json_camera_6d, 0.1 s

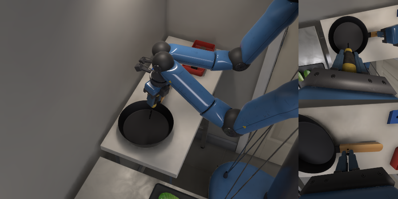R 52 -53 1588, 2 64 77, 28 -74 61, 10. L 18 1 1378, -13 56 82, 70 -54 48, 30. Camera 1279, -2 -64 -77
{"right": {"position": [0.052, -0.053, 1.588], "rotation": [-0.961, -0.201, 0.191, 0.277, -0.741, 0.611], "gripper": 0.010}, "left": {"position": [0.018, 0.001, 1.378], "rotation": [-0.706, -0.629, 0.325, 0.697, -0.536, 0.476], "gripper": 0.030}}

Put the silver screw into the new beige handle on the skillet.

{"right": {"position": [0.052, -0.052, 1.587], "rotation": [-0.965, -0.186, 0.186, 0.262, -0.741, 0.619], "gripper": 0.007}, "left": {"position": [0.018, 0.001, 1.378], "rotation": [-0.706, -0.629, 0.325, 0.697, -0.536, 0.476], "gripper": 0.020}}
